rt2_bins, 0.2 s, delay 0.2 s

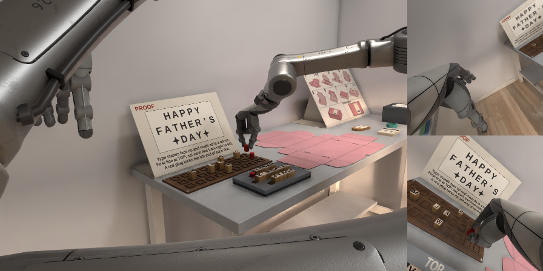R 773 -260 77, 4 0 -100, 100 -7 4, 2, tips 16 37 134, 18 64 135, 7 47 72, -11 45 64. L 584 336 280, 0 0 -100, -100 0 0, 104, tips 9 10 133, 25 -112 135, 6 -113 135, -11 -113 131. Base. Camera 143 495 364, 72 -65 -25, -68 -73 -5

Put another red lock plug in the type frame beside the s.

0 101 154 128 128 128 128 255 128 128 128 128 128 128 128 129 127 128 128 128 128 128 128 128 128 128 0 128 128 128 128 128 128 128 128 128 128 128 128 128 128 128
